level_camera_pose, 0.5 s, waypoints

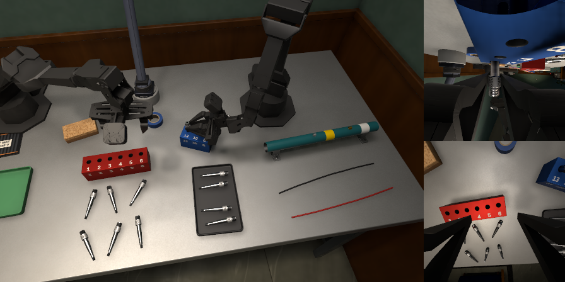R -227 594 439, -5 100 4, 100 5 8, 66. L -72 683 528, -92 36 14, -15 0 -99, 16. Camera 766, 1 82 57, 100 -1 0
R443648360495600504600505508066 L482671382408536514485500401016

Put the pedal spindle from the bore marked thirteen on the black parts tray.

R443649360496600504600504508066 L482659382407535514485500401012
